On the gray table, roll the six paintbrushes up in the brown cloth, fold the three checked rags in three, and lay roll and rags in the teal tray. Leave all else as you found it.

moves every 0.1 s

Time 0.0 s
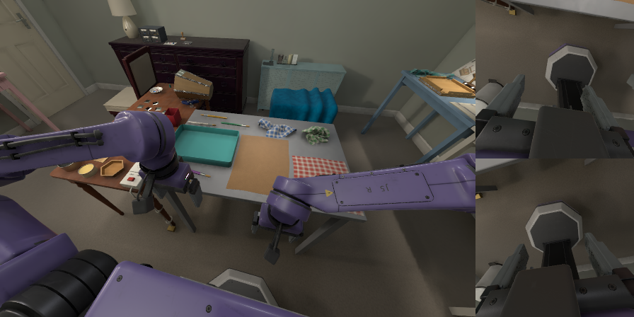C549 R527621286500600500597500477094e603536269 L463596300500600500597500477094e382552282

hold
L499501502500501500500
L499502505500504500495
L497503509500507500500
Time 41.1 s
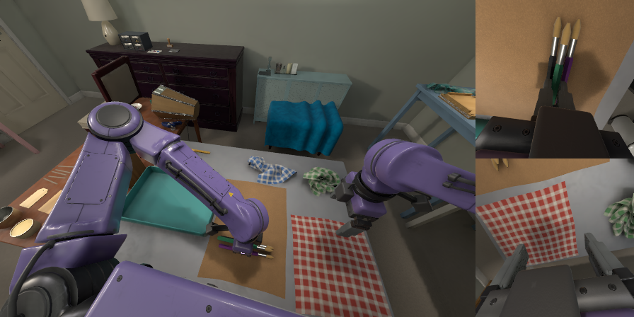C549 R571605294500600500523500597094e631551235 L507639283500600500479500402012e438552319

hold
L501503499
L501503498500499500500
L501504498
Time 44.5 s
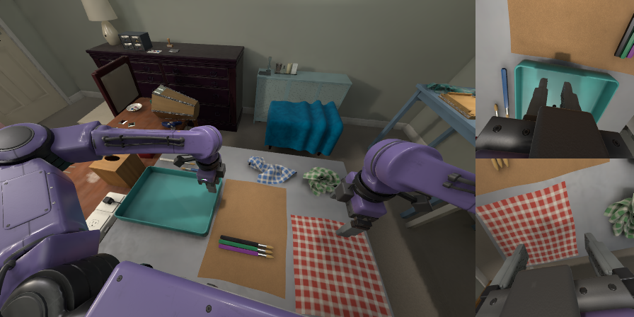C549 R571605294500600500523500597094e631551235 L479621327500600500481500402025e399555304

L473499543
L472499543
L472499542e494508497
L473498542e495508498
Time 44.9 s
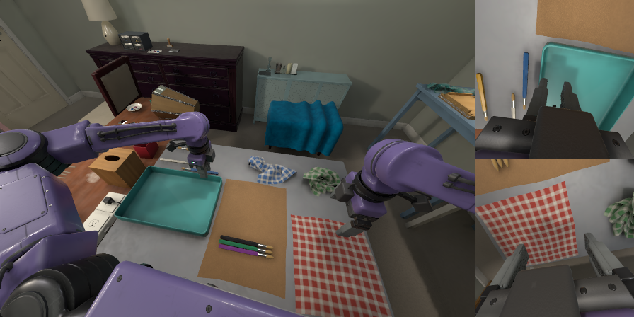C549 R571605294500600500523500597094e631551235 L470621340500600500481500402025e396558302

L473499542
L474504542
L475510539
L482518528
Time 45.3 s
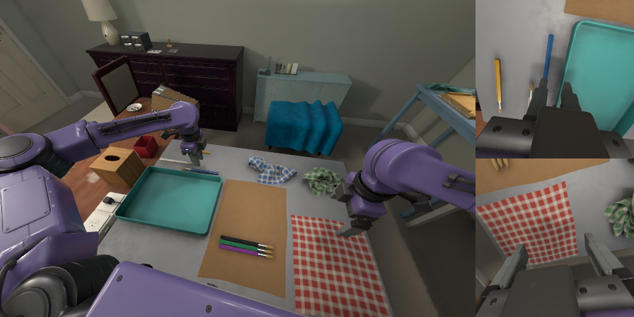C549 R571605294500600500523500597094e631551235 L460622356500600499481499402025e396560303

L490525516
L496525506
L499521502
L500512500
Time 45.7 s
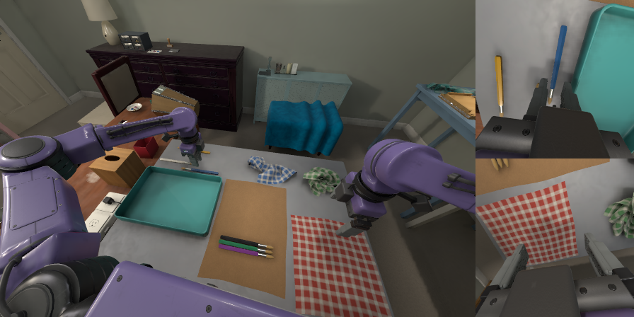C549 R571605294500600500523500597094e631551235 L457630360500600500481500402025e396563304

hold
hold
hold
L500502500500499500500
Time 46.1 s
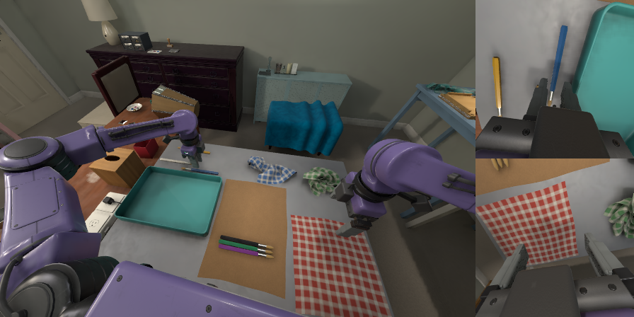C549 R571605294500600500523500597094e631551235 L457632360500600500481500402025e396563304

L500504500
L500508500
L500511500e500507501
L500514500
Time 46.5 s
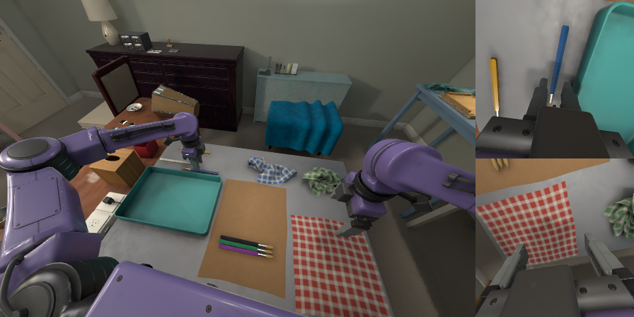C549 R571605294500600500523500597094e631551235 L457634360500600500482500402025e397564304

L500516500
L500517500
L500518500
L500517500
